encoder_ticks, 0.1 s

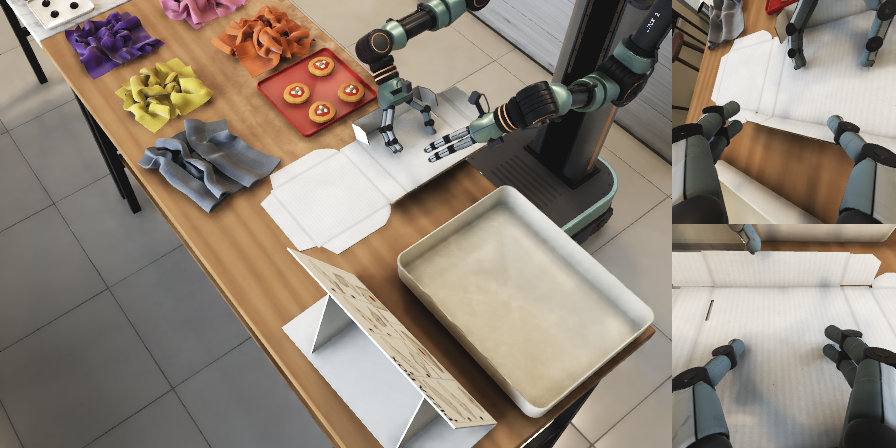R joints 25 -5 68 46 -86 1, 563 -12 821, 7 78 -62, 100 -3 8, 89, tips 0 -54 145, 12 52 147, -12 52 147. L joints 11 -3 105 27 -81 4, 578 110 901, 53 -49 -69, -83 -15 -53, 96, tips 0 58 145, 12 -56 147, -12 -55 147. Torso joints 706. Base. Camera 1364 824 2133, -32 -47 -82, -81 59 -3
2331,1986,2822,2571,1068,2063,89,0,-54,145,12,52,147,-12,52,147,2174,2016,3248,2357,1127,2090,96,0,58,145,12,-56,147,-12,-55,147,706,0,0,2048

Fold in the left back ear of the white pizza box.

2327,1985,2799,2556,1089,2043,91,0,-53,147,12,53,147,-12,57,147,2298,1962,3120,2198,1027,2208,97,0,58,145,12,-56,147,-12,-56,147,705,0,0,2048
